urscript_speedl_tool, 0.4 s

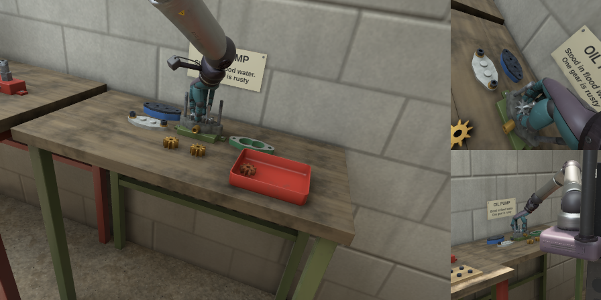R -43 328 808, 1 100 1, -29 -1 96, 29, tips 15 23 124, 20 68 125, 4 67 126, -12 62 121, -28 63 109. Base. Camera 389, 7 47 88, 99 -14 0

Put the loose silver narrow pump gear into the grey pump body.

speedl(in_tool([-0.006, -0.004, -0.159, 0.00, 0.00, 0.02]), a=5)
rq_move(59)
set_thumb([0.000, -0.048, 0.001])
set_index([0.000, 0.052, 0.000])
set_middle([0.000, 0.052, 0.000])
set_ring([0.000, 0.051, 0.002])
set_little([0.002, 0.056, 0.000])
set_base([0.000, 0.000, 0.000])
